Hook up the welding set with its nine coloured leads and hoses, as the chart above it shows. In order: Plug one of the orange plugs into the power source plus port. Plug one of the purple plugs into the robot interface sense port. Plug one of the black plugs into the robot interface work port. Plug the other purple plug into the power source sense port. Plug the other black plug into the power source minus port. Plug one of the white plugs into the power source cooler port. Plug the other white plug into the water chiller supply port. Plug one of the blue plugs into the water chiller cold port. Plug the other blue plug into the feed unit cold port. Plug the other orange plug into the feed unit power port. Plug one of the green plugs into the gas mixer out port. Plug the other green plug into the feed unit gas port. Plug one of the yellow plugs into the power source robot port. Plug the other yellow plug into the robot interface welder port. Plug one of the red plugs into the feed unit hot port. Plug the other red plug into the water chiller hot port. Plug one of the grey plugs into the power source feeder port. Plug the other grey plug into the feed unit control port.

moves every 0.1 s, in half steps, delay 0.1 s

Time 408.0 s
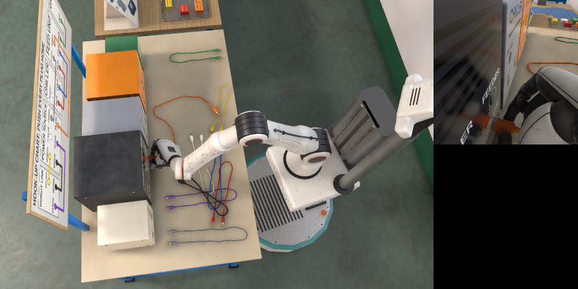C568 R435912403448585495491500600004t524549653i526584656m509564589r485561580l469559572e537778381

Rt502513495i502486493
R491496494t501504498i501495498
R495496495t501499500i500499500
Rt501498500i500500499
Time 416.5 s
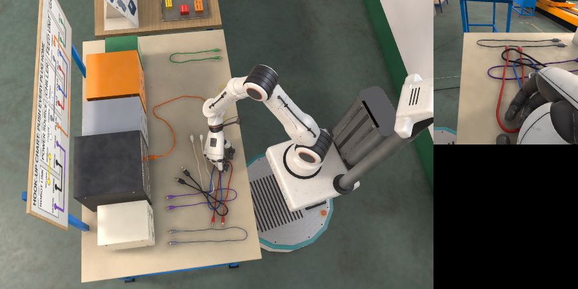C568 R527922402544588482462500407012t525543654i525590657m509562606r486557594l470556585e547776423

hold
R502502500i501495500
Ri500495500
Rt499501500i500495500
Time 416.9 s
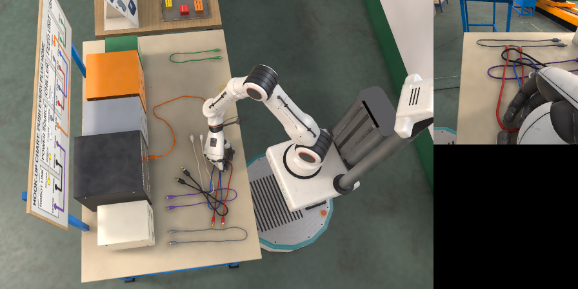C568 R527923402544588482462500407003t525549654i526584657m509562606r486557594l470556585e547776423

Rt499502500i500495500
Rt499503500i500495500
Rt499503500i500495500
R500502498t500504501i501495500
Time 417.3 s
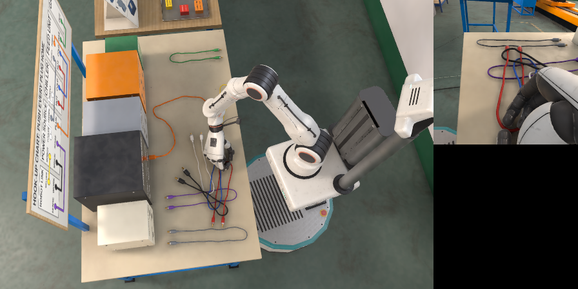C568 R527923402544588482462500407000t525551654i526579657m509562606r486557594l470556585e547776424

Ri501495500
Rt500504501i501495500
R502498498t499504500i500495499
R502494498t499504500
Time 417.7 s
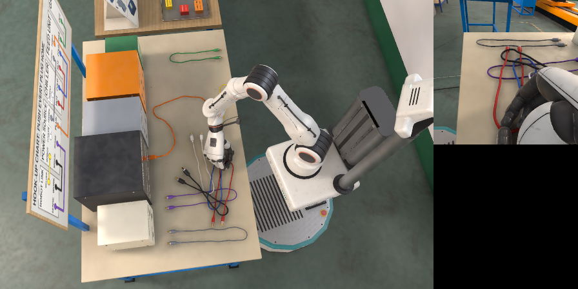C568 R527922402544588482462500407000t525554655i527574657m509562606r486557594l470556585e547776423

R502492498t499505499
R502490500t500502499i501497498
R509492508500498500500t500505497i501494496m500500497r500500497l500500498
R517494516500496500500t501507496i502491495m500499495r500500496l501500496
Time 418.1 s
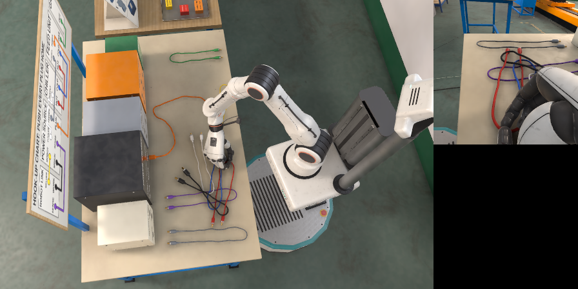C568 R527921402544588482462500407000t525555655i527574658m509562606r486557594l470556585e548775423

R520494520500496500500t501508495i502491494r500500496l501501496
R518494522500496500500t501508496m500500495r500500496l501501496
R516496532500494500500m500500495r500500496l501501496
R512498541500492500500r500500496
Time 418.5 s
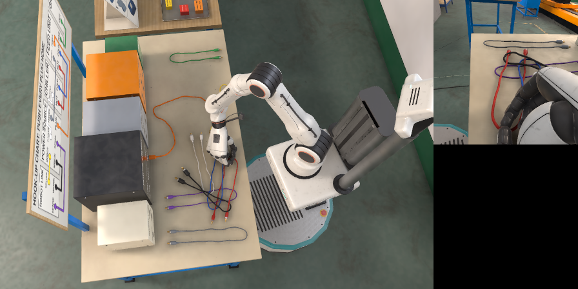C568 R531920407544588483465500406000t525555655i527573657m509562599r486557589l470557580e550774425

R511498547500492500500m500500496r500501496l500501497
R511500547502492498500m500500496r500501496l500501497
R510500543502492498500m500500496r499501496l500501497
R504500540m500500496r499501496l500501497
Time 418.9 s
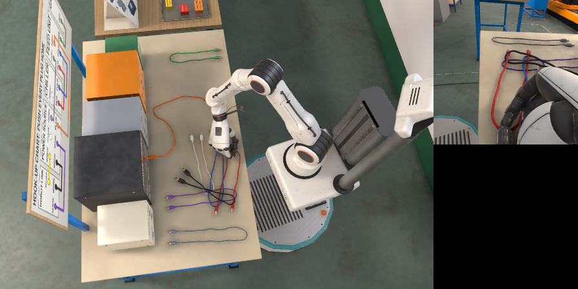C568 R534920416544588486470500405000t525555655i527573657m509562595r486558584l470558576e551776429

R502498539500494500500m500501497
R503498537500494500500m500501497r500502498l500501498
R503500537502494498500m500502498
R503500535502496498500r500502499
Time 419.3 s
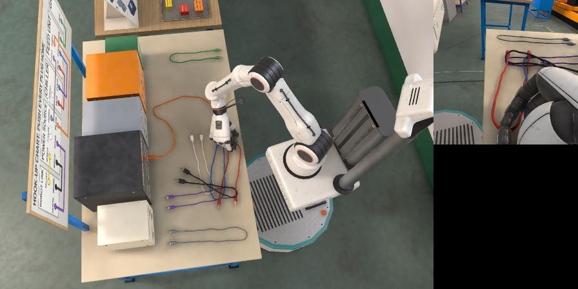C568 R534920426545588487474499403000t525555655i527573657m509563590r486559580l469559573e552778433

R502500521r499502499
hold
R500498498502498500500
hold
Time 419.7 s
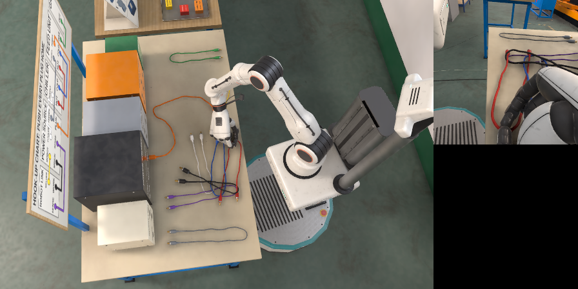C568 R535920430546588488475500403000t525555655i527573657m509564589r485561580l469559572e552779435

Rt500508496
Rt499500501i499500500m500499504r500499502l501499502
R500500500t496484508i496519507m499499508r500499505l501498505
Rt494474509i495527509m499499513r501495510l502496509
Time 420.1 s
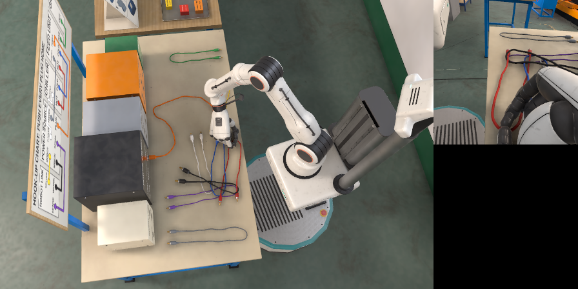C568 R535920430545588489476501403000t525555655i526574658m509563591r485560581l469559573e552779435

R502500498t495474508i496528508m500499507r500497511l501497509
Rt497484504i498518503m500500503
Rt501488503i499512502m500500505r500501504
Rt500490503i499508502l500500502
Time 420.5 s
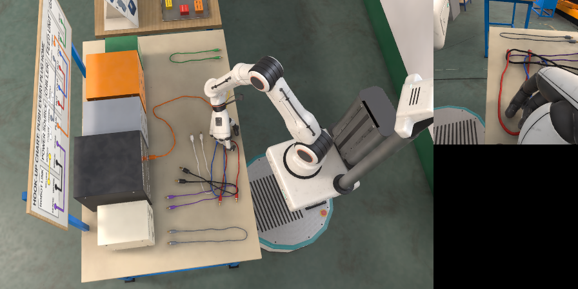C568 R535919430545588489476501403030t521532664i522604666m509562600r486557592l470555583e552779434

Rt500491502i499506501r500500501
Rt497494501
R502506498t496495500i499506501
Rt497495501
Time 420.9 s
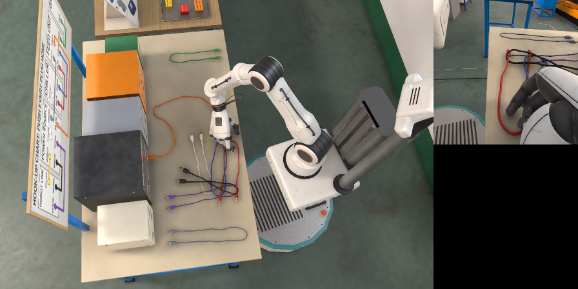C568 R535919430545588489476501403038t523526665i522608667m509562606r486557594l470555585e552778434

Ri499504502
R502508498t497496501
R502506498t497497500
R502496498i498504501
R502478498
R502448498t499501500i499501500
R502428498t502502500i501497499
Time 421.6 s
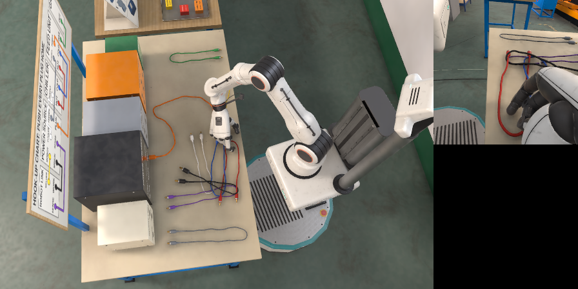C568 R535917430545588489475501403042t519523665i520611668m509562606r486557594l470555585e553777434

R500448498t502502501i501496499
hold
hold
R502500500
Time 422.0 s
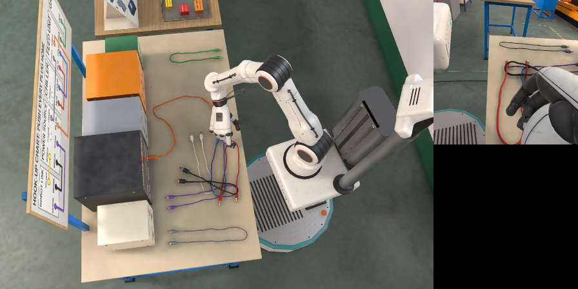C568 R535907430545589489476501403039t521525666i521608668m509562606r486557594l470555585e557771430

hold
hold
R500478498t502506490i502494490
R500456498t503511488i503489489
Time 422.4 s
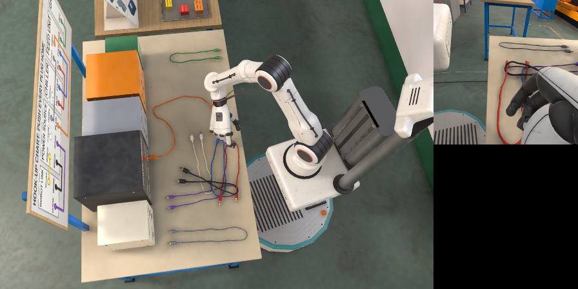C568 R535907430545588489475501403038t521525666i521608667m509562606r486557594l470555585e557771430

R500450498t502511490i502489491
R502456498t501509496i501490497
R502474500i501494499
Rt501504500i501496500
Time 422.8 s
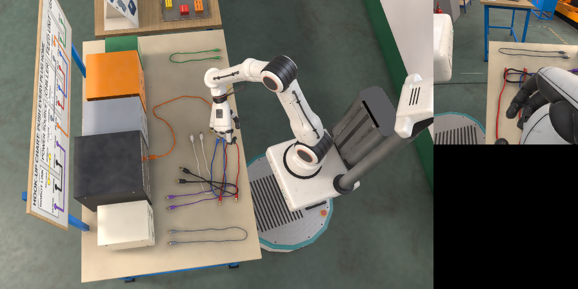C568 R535898430545589489476501403020t524538655i524595657m509562606r486557594l470555585e561766426

Rt500503500i500498500
Rt500499500m500500499
Rm500499500
Rt500499500m500500501 B499505500
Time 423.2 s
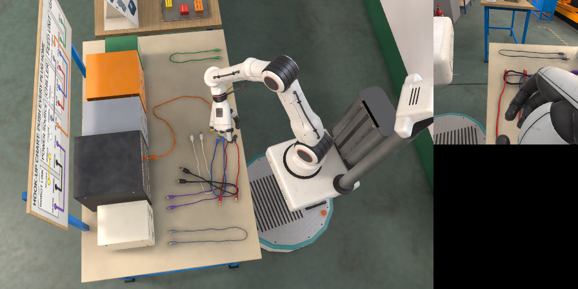C568 R535897430545588489475501403014t524542655i525591656m509562605r486557594l470555585e562766426

Rt501503499i501496499m500500499r500500499l501501499 B496516500
Rt500501500i500499500m500501500r500500501l501500500 B492529500
Rt500504499i500497499m500500499r500500499l500500499 B489541500
Rt500501501i500501501m500500501r500500501l500500501 B486550500
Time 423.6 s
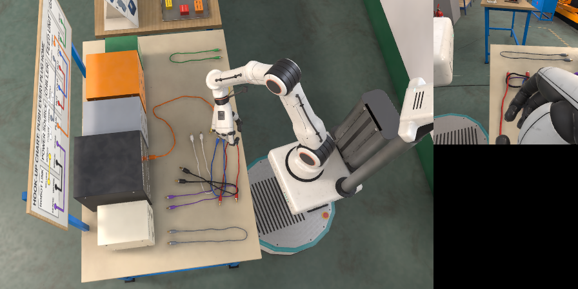C568 R538897425546588489475500403012t524542654i525589656m509562604r486557593l470556584e565766421

B485556500
B484558500
B484559500
B485556500
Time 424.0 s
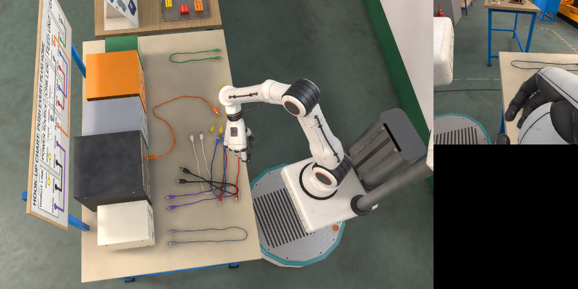C568 R552897404545588489475500403012t524543655i525590657m509562605r486557594l470555585e579766401

B487550500
B489541500
B491531500
B495518500
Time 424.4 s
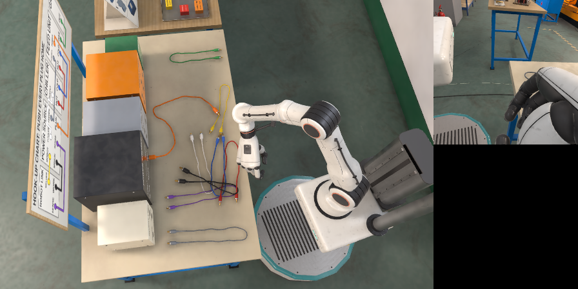C568 R564897387545588489475501403012t524543655i525590657m509562605r486557594l470555585e592766382

R500500502498500500500
hold
hold
hold
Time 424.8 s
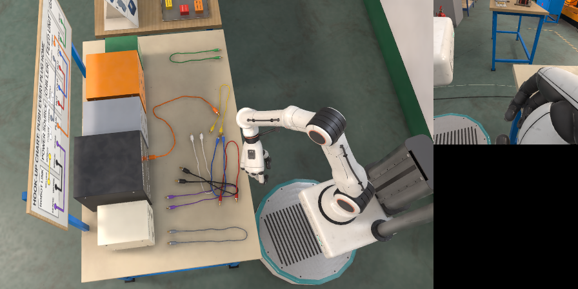C568 R568897382545588489476500403012t524543655i525590657m509562605r486557594l470555585e595766378

hold
R494498501500512500500
R485496505500528500500
R478494508500542500500
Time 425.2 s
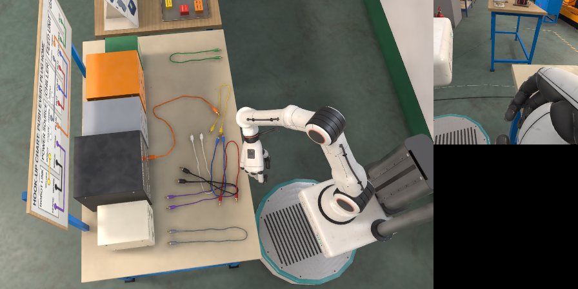C568 R567897382545588487472500404012t524543655i525590657m509562605r486557594l470555585e595766379

R470496508500550500500
R463498511500554500500
R461500511502556500500
R461502511502558502500
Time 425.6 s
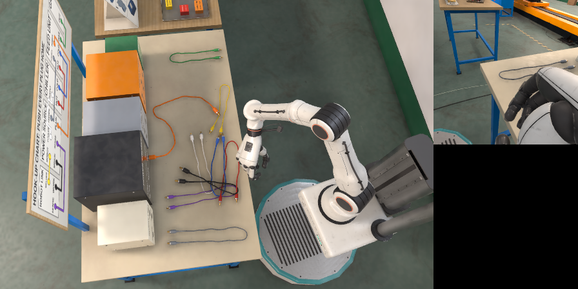C568 R560896383538588472441500419012t524543655i525590657m509562605r486557594l470555585e599765382

R462504509502558502500
R460508508502556502500
R458512508502556500500
R460518508502556500500
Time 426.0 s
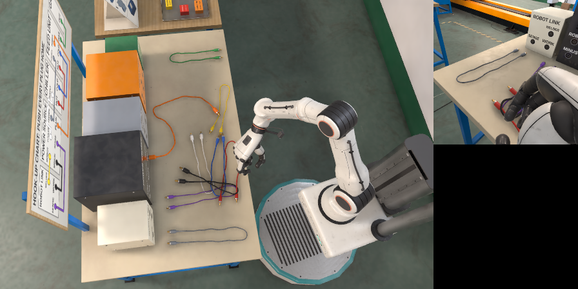C568 R552897385525588460415500447012t524543655i525590657m509562605r486557594l470555585e604763382

R460524506502556502500
R462532505502554502500
R466540506502548502500
R477546502502530500500
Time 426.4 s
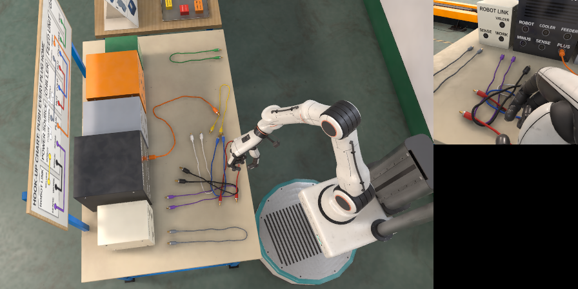C568 R541903387505588452400501491012t524543655i525590657m509562605r486557594l470555585e605762382

R488544500504514501500
R494528499504506503500
hold
hold
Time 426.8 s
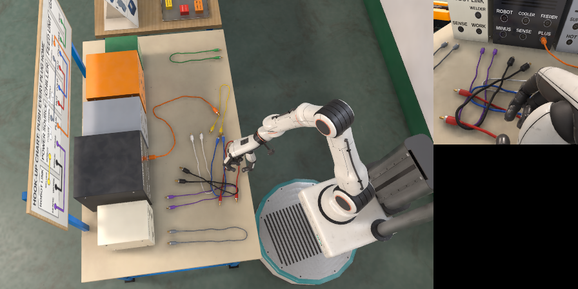C568 R537911388498588453400500505012t524543655i525590657m509562605r486557594l470556585e602766385

hold
R498510487500502500500
R495522475500506500500
R496526469500508500500
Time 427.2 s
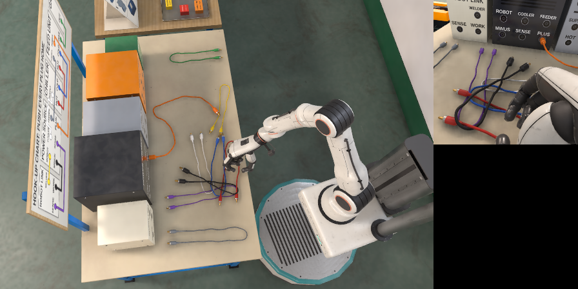C568 R537912387497588453400500506012t524543655i525590657m509562605r486557594l470556585e601766385

R495526473500506500500
R497528483502504500500
R501528494
R502516498
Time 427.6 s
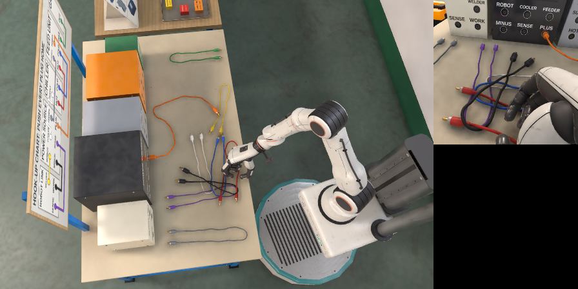C568 R535919382495588453401500511012t524543655i525590657m509562605r486557594l470555585e597768385

hold
hold
R500500498
R500502498
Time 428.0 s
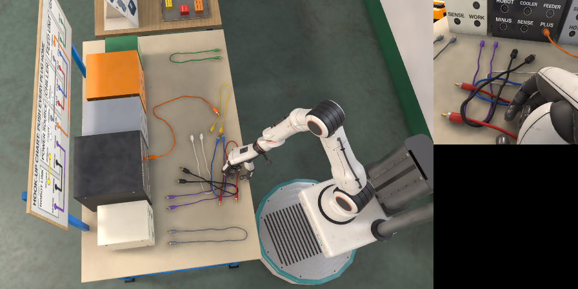C568 R535921382495588454401500511012t524543655i525590657m509562605r486557594l470555585e596770387

R500504498
R500506498
R500506498
R500506500
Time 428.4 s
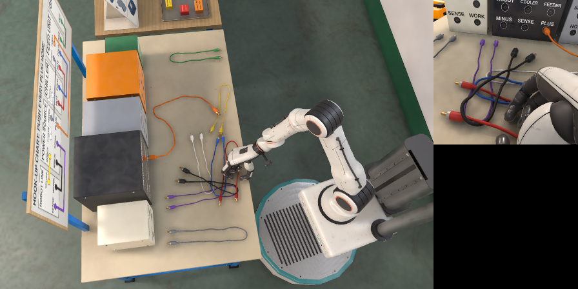C568 R535922382495588454401500511012t524543655i525590657m509562605r486557594l470556585e596771387

R500506500i499501500
R500498498i499501500
Rt499500500
hold
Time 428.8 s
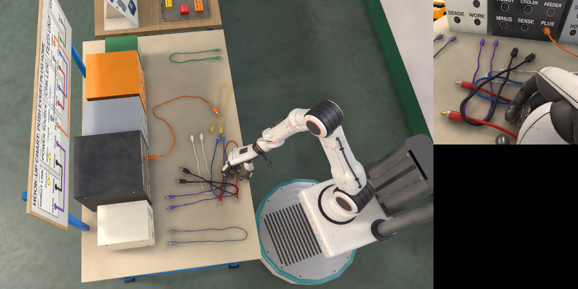C568 R535922382495589454401500511012t525543655i525590657m509562605r486557594l470555585e596771387

hold
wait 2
R502500500t500505500i501496500
R502500500498500502500i501495500
hold
